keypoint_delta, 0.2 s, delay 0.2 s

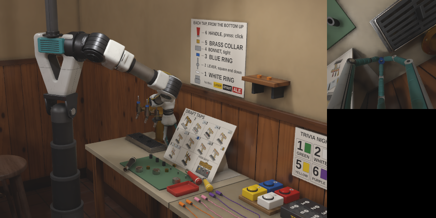R 37 850 2398, 6 99 8, 51 -10 86, 16, tips 0 -15 199, 12 7 200, -12 6 200. Base. Camera 882, 0 25 97, 100 0 0

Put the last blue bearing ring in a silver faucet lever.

R454410467507498514488501490t500504499i493497498m505497498 B500500500
